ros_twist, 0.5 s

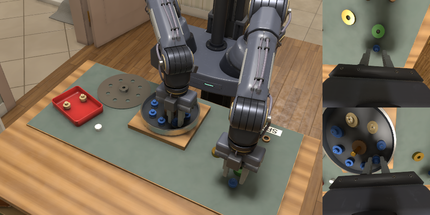R 499 81 60, 0 0 -100, 0 100 0, 22. L 602 309 58, 0 0 -100, 3 100 0, 35. Base. Camera 1171 414 822, -63 -36 -69, -49 87 -1

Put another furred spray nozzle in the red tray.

right_twist: {linear: {x: 0.000, y: 0.000, z: 0.000}, angular: {x: 0.00, y: 0.00, z: 0.00}}
right_gripper: {position: 0.035}
left_twist: {linear: {x: 0.001, y: 0.000, z: -0.052}, angular: {x: -0.01, y: -0.01, z: 0.02}}
left_gripper: {position: 0.000}
cmd_vel: {linear: {x: 0.000, y: 0.000}, angular: {z: 0.000}}
